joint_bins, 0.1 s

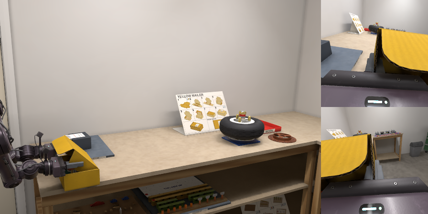R joints 15 22 -93 69 83 -14 46, 464 -122 113, 100 -3 -3, -3 -100 -3, 2. L joints 9 17 -84 68 79 -7 42, 463 93 115, 100 4 -3, 4 -100 4, 2. Torso joints 933. Base. Camera 194 -1441 664, 44 87 -22, 89 -45 1

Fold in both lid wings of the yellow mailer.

128 128 128 128 128 128 128 56 128 128 128 128 128 128 128 0 128 128 128 128
